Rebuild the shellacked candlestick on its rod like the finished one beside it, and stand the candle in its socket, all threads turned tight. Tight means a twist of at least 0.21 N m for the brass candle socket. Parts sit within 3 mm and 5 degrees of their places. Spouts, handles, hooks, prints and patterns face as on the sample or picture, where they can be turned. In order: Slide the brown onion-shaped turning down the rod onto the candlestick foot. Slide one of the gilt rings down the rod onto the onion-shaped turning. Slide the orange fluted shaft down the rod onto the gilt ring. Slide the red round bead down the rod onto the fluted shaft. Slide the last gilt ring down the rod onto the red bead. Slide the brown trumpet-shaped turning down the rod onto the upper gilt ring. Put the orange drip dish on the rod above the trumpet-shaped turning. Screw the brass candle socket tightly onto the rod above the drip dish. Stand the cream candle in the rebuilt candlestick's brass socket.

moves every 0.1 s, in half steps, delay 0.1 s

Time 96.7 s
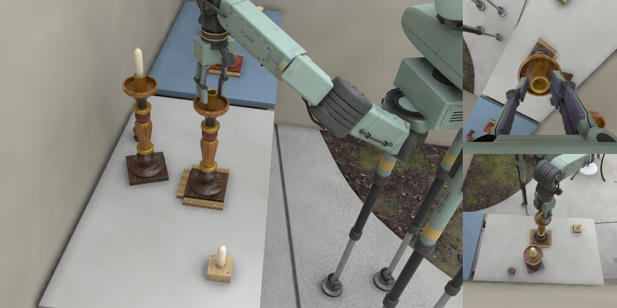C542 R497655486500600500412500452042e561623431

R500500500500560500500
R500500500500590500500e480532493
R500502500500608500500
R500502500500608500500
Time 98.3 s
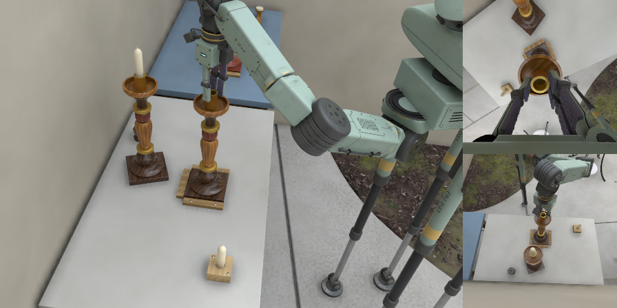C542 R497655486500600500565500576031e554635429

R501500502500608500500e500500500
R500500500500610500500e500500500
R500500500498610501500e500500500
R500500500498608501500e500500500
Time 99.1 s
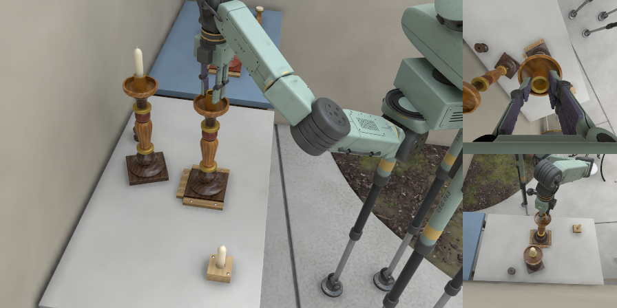C542 R497655486500600500577500436031e554635429

R500500500500610500500e500500500
R500500500500610500500e500500500
R500500500500608500500e500498500
R500500500500606500500e500498500
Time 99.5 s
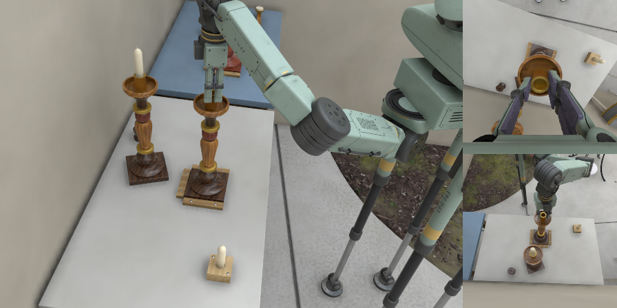C542 R497655486500600500508500400031e553635429

R500500500500590500500e500500500
R500500500500566500500
R500500500500536500500e500500500
R500500500500512500500
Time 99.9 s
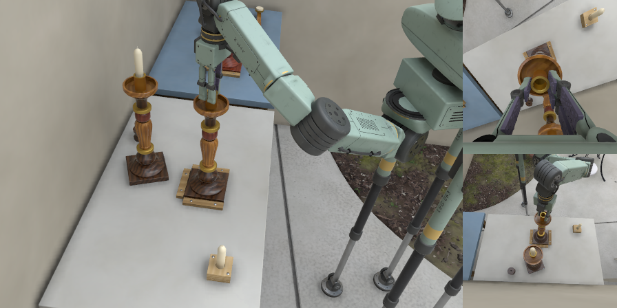C542 R497655486500600500447500415031e553635429

hold
hold
R500500500500488500511
R500500500500472500500
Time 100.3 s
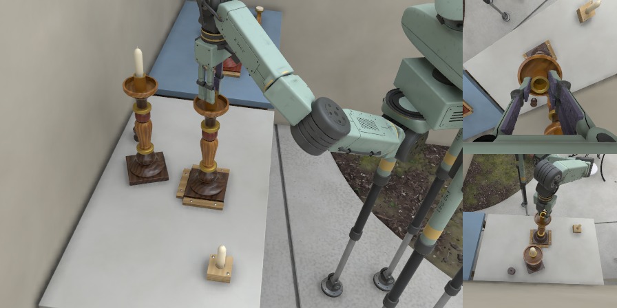C542 R497655486500600500442500418031e553635429

R500500500500440500500
R500500500500410500500
R500500500500394500500
R500500500500392500500
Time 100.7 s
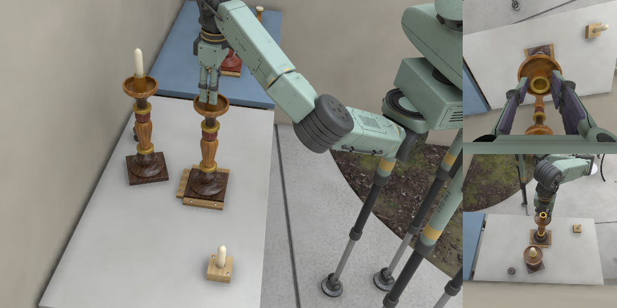C542 R497655486500600500479500402042e555632429

R500500500500390500500e524466501
R500500500500392500500
R500498500500392500500e511488500
R500500500501392502500
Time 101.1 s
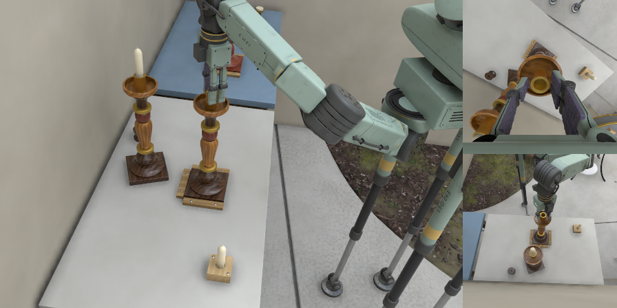C542 R497655486500600500554500416042e559626430

R500502500500390500500e499504498
R502500499500390500500
R500498500502388499500e496508500
R499498498500390500500
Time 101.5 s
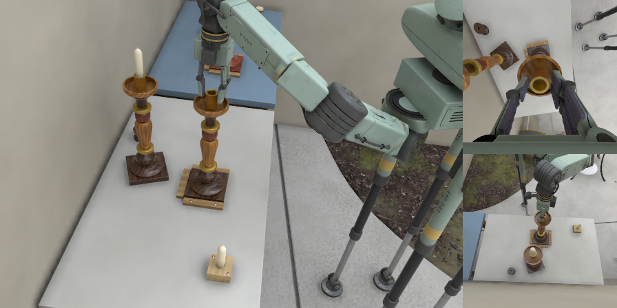C542 R497655486500600500598500479042e560625430

R498500501500392500500e496506500
R500500500500392500500
R500502500500390500500e497506497
R502500499500392500500e500500500
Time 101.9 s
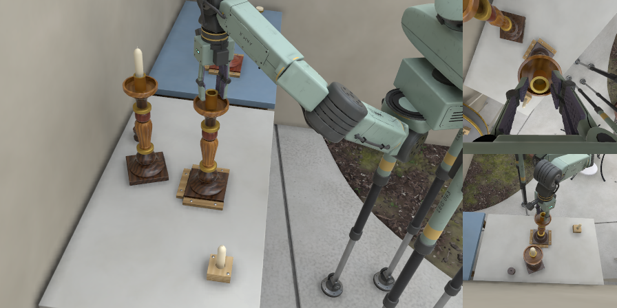C542 R496655486500600500583500555042e560625430

R501500502500392500500e496506500
R500500500500390500500e503498501
R500500500500390500500e497504499
R499500498500390500500
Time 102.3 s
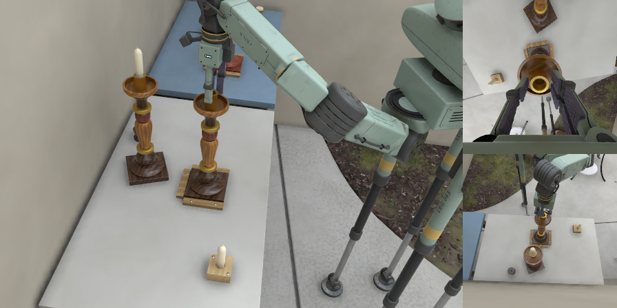C542 R497655486500600500520500598042e560625430

R500500500500392500500e498502501
R500500500500390500500e500500500
R501500502500392500500e496506500
R500500500500390500500e501496502
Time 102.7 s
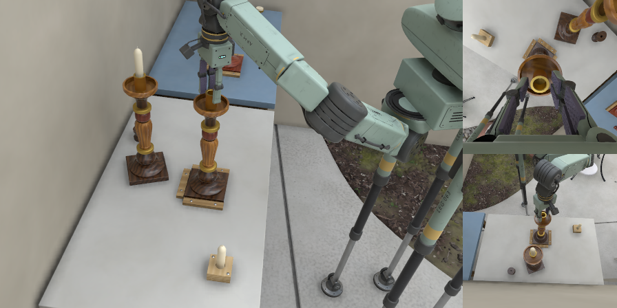C542 R497655486500600500445500584042e560626430

R500500500500392500500e497504499
R499500498500390500500
R500500500502388499500e500498500
R500500500500396500500e500502500
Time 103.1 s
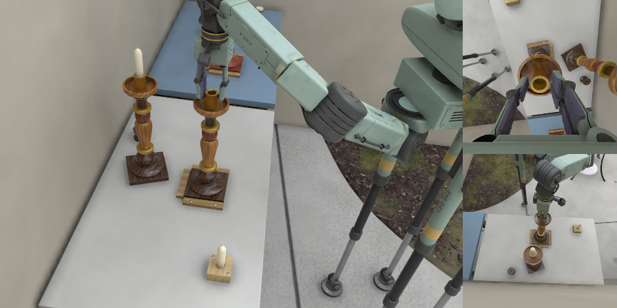C542 R496655486500600500402500519042e560625430

R500500500500414500500
R500500500500436500500
R500498500500464500500
R500500500500486500500
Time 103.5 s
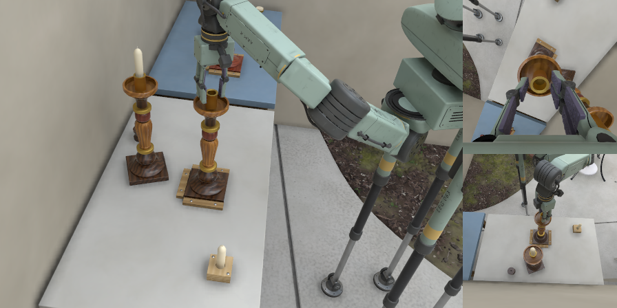C542 R497655486500600500410500457042e561623430

hold
hold
R500500500500512500481
R500502500500530500500
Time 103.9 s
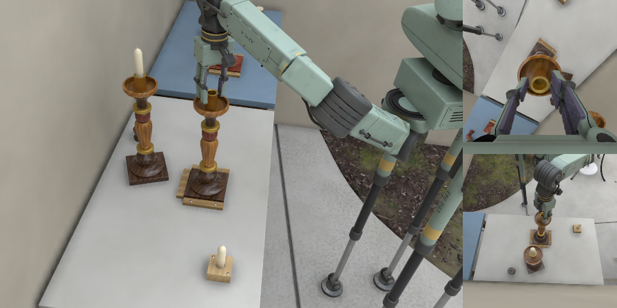C542 R497655486500600500412500452042e561623430

R500502500500562500500
R500500500500590500500
R500500500500606500500e478536494
R500500500500606500500
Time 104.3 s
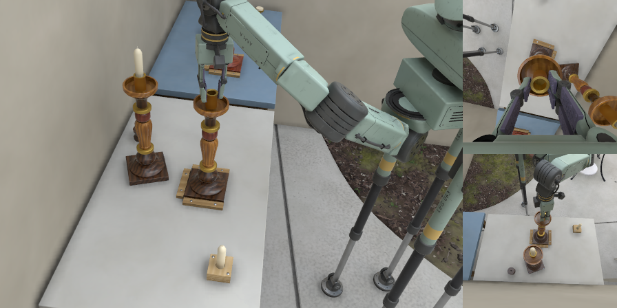C542 R497655486500600500400500491031e559626430

R500500500500608500500
R501500502500610500500
R501500502500608500500
R500500500500608500500
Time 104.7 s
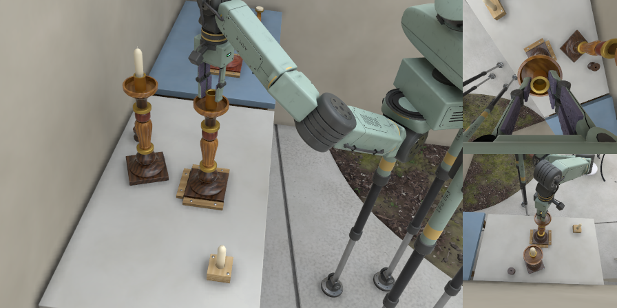C542 R497655486500600500423500564031e555633429

R500500500500610500500e494510501
R500500500500612500500e498502501
R500500500500610500500e500498500
R500500500500608500500e500500500
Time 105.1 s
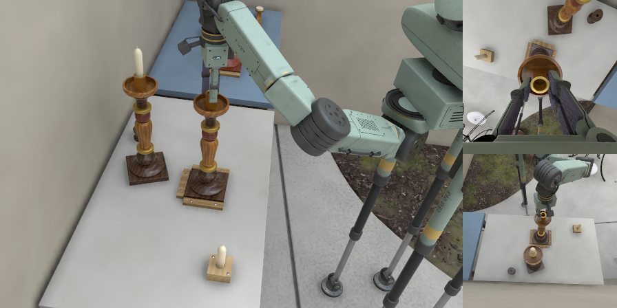C542 R497655486500600500491500600030e554635429

R500500500500610500500e500500500
R500500500500608500500e500500500
R500500500500610500500e500500500
R500500500500610500500e500500500
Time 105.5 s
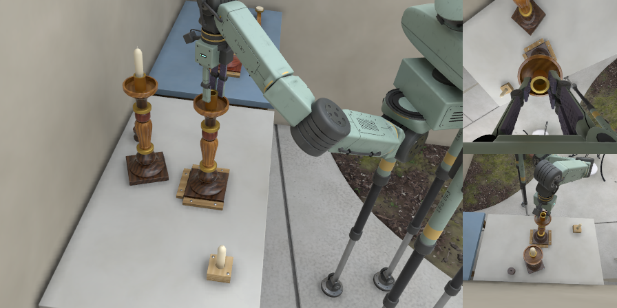C542 R496655486500600500564500577030e554635429

R500500500500610500500e500500500
R500500500500610500500e500500500
R500498500500608500500e500500500
R500498500500610500500e500500500
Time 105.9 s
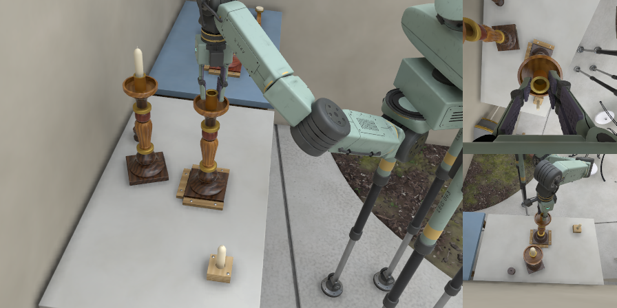C542 R497655486500600500600500509030e553635429

R500498500500608500500e500500500
R500498500500610500500e501498502
R500498500500610500500e502500499
R500498500500608500500e500502500
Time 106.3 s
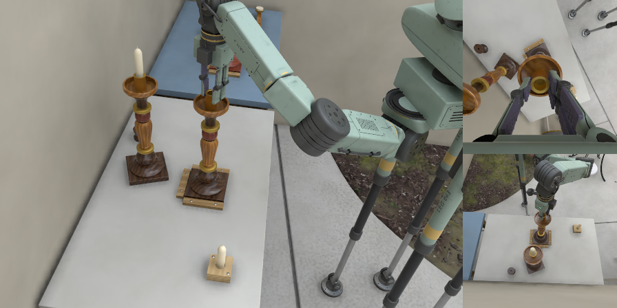C542 R497655486500600500576500435030e553635429

R500498500501610502500e500500500
R500498500501610502500e502498499
R500498500500608500500e502498499
R500498500500608500500e500498500
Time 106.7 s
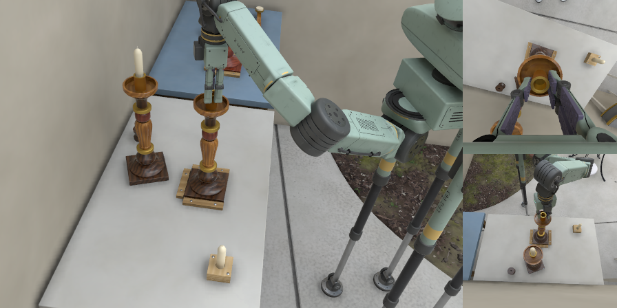C542 R497656486500600500508500400030e553635429

R500498500500588500500e501496502
R500498500500566500500
R500498500500536500500
R500498500500514500500
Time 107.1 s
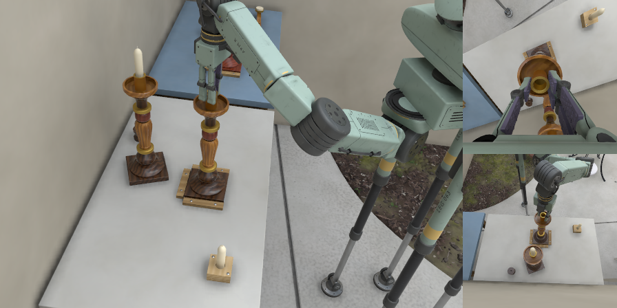C542 R497656486500600500447500415030e553635429

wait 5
R500496500
hold
hold
R500496500500488500511
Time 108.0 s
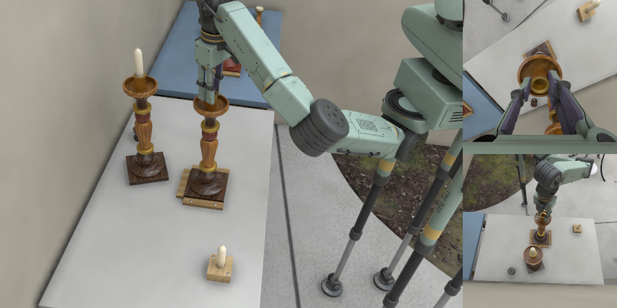C542 R497656486500600500442500419030e553636429

R500496500500470500500
R500498500500440500500e514478498
R500502500500410500500
R502502499500396500500
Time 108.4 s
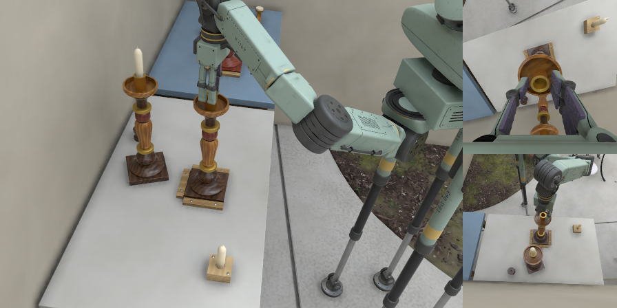C542 R496655486500600500469500405042e554633429

R500500500500390500500
R500500500500390500500
R500500500500390500500
R500500500500390500500e511486500
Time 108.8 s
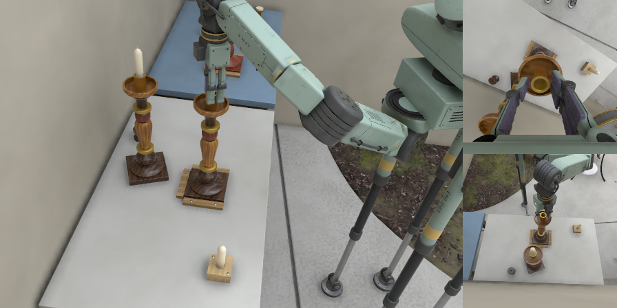C542 R497655486500600500545500411042e558628430

R500498500501390502500
R500500500500392500500e501502497
R500500500500390500500
R498500501502390499500e496508500
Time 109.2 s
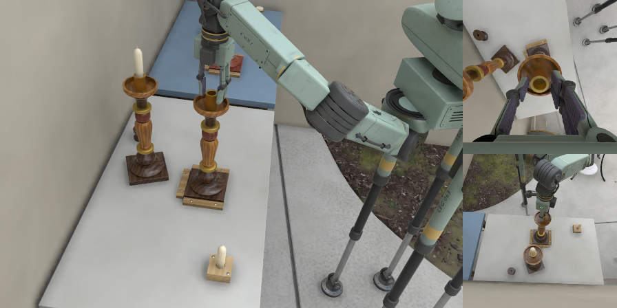C542 R497655486500600500595500469042e560625430

R499500498500390500500e502502499
R500500500500390500500e497508497
R502500499500390500500
R500500500500390500500e499504498
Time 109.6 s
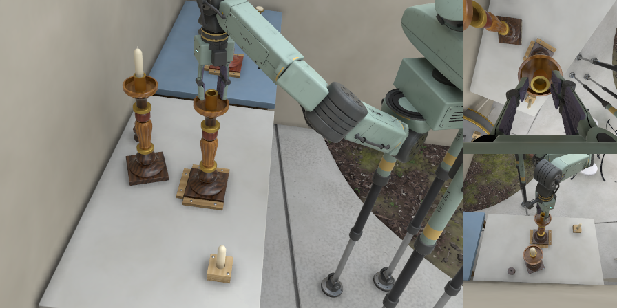C542 R497655486500600500589500546042e560626430

R500500500500390500500
R500500500500392500500e496506500
R502500499500392500500
R500500500500390500500e496506500
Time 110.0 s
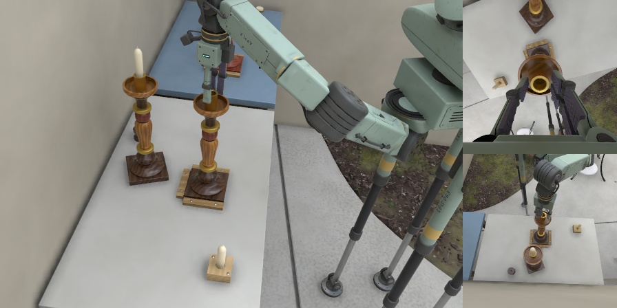C542 R497655486500600500529500596042e560625430

R500500500500392500500e498500501
R498500501500392500500e496506500
R500500500500390500500e503498501
R500500500500392500500e498504501
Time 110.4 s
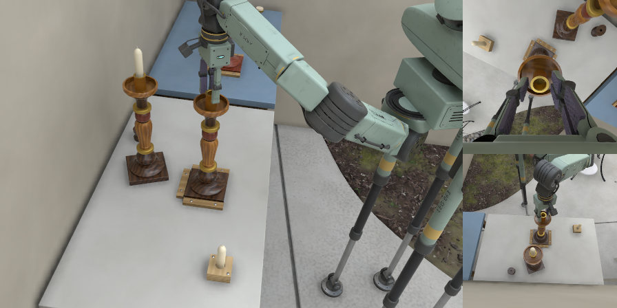C542 R497655486500600500453500588042e560625430

R500500500500392500500e503498501
R500500500500392500500e497504499
R502500499500390500500
R500500500500392500500e502498499
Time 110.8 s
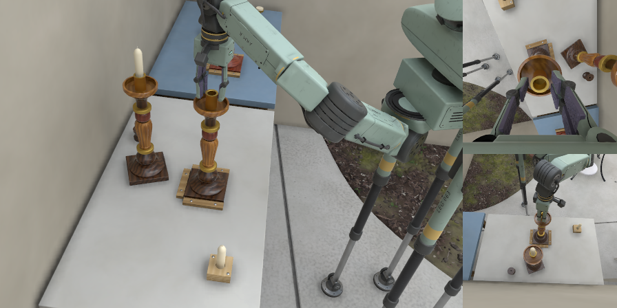C542 R497655486500600500404500529042e560626430

R500500500500396500500e500500500
R498500501502410499500
R500500500500432500500
R500498500500464500500
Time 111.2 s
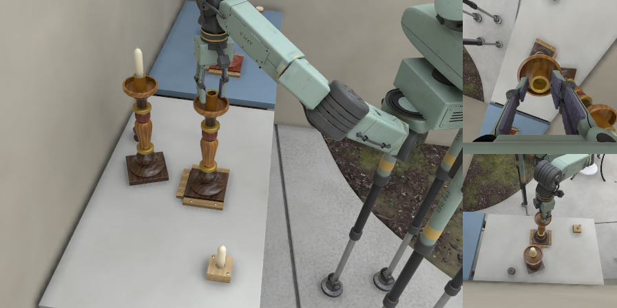C542 R496655486500600500408500461042e560624430

hold
hold
hold
R502500499500512500481
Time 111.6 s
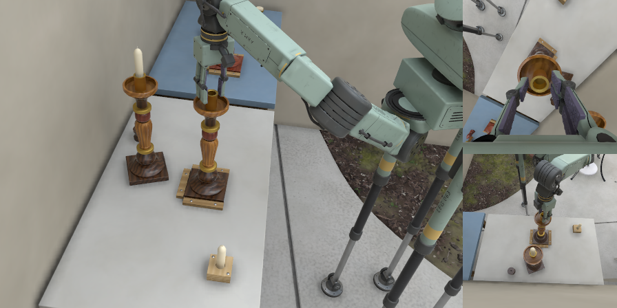C542 R496655486500600500412500452042e561623430

R500502500500528500500
R500502500500560500500
R500500500500590500500
R500500500500606500500e478534494
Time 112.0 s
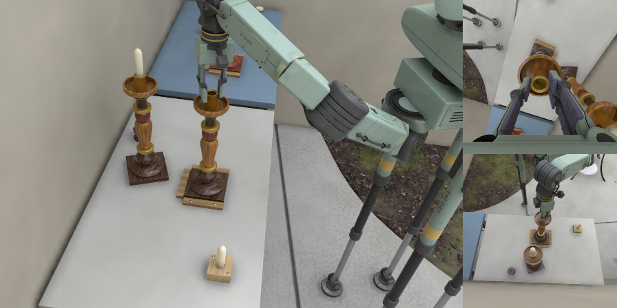C542 R497655486500600500402500481031e560625430

R500500500500610500500
R500500500500610500500
R500500500500610500500
R500500500500608500500
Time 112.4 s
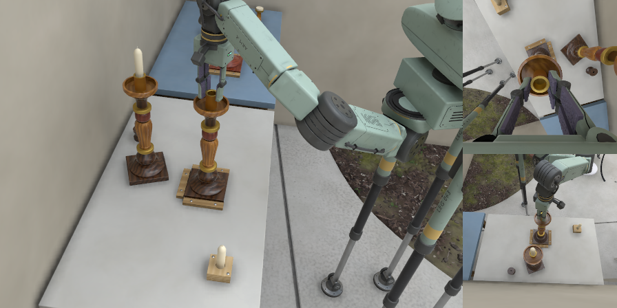C542 R497655486500600500417500556031e556631429

R500500500500608500500
R500500500500608500500e494512501
R500500500500610500500e500502500
R500500500500610500500e502500499
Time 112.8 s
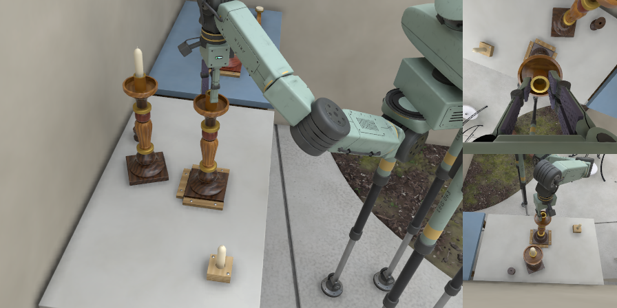C542 R497655486500600500481500598031e553635429

R500500500500608500500e500500500
R500500500500610500500e500500500
R500500500500608500500e500500500
R500500500500610500500e500500500
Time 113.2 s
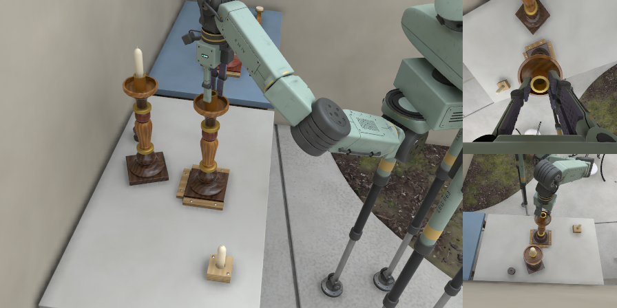C542 R497655486500600500556500583031e554635429

R500500500500612500500e500500500
R501500502500608500500e498500501
R501500502500610500500e498500501
R500500500500612500500e498500501
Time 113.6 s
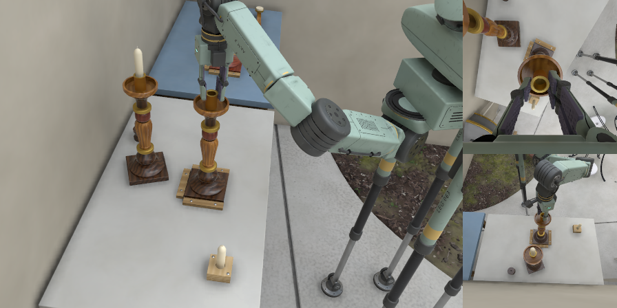C542 R497655486500600500598500519031e554635429

R500500500500608500500e500500500
R500500500500610500500e500500500
R500498500500610500500e501498502
R501498502500610500500e501498502
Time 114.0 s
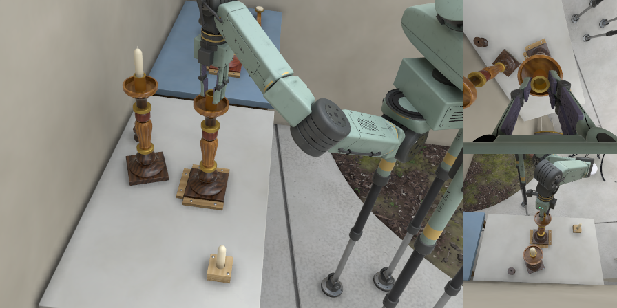C542 R497655486500600500582500443031e553635429

R501498502500610500500e501496502
R500498500500608500500e500500500
R500498500500608500500e500500500
R500498500500610500500e500500500
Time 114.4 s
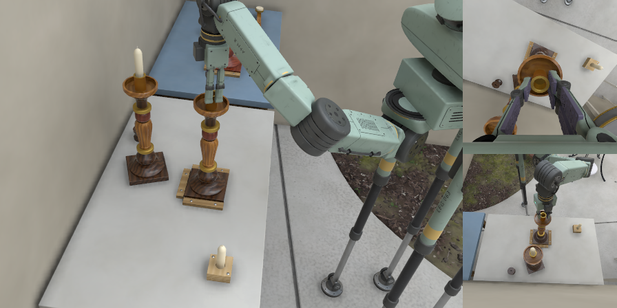C542 R497655486500600500518500402031e554635429

R500498500500606500500e501496502
R500498500500590500500
R500498500500566500500e500500500
R500498500500536500500
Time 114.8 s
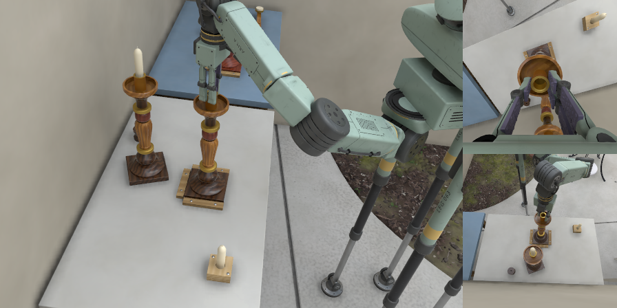C542 R497656486501600500451500413031e553635429

hold
hold
hold
R500498500500488500511
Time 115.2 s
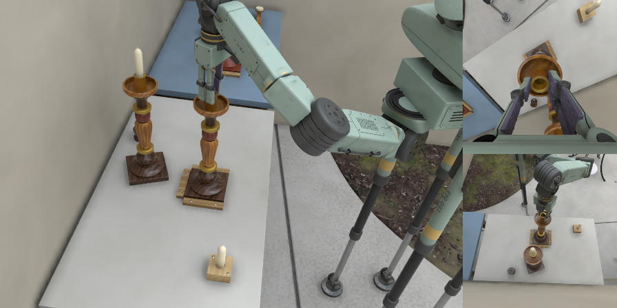C542 R497656486501600500442500418031e553635429

R500500500500472500500
R500500500500440500500
R500500500500410500500
R500500500500394500500
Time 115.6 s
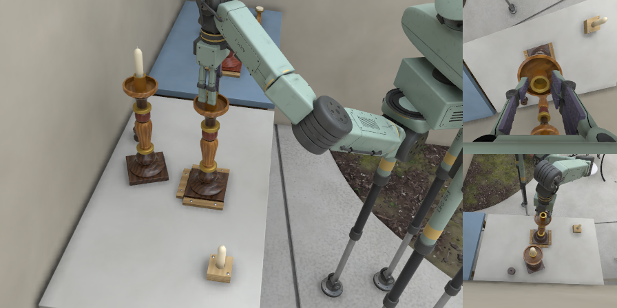C542 R497655486501600500469500405042e554634429

R502500499500392500500
R500500500500392500500e524466501
R500500500500390500500
R500498500500388500500e512486502
